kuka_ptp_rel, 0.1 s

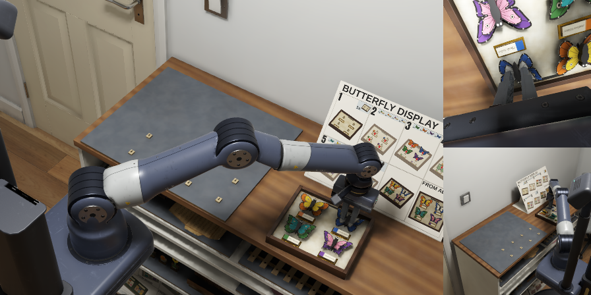R joints 48 72 29 0 79 128, 500 -494 52, 0 0 -100, -6 100 0, 15. Torso joints 527. Base. Camera -619 -777 1443, 59 37 -72, 55 -83 3

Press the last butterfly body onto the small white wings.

GRIP(24.7)
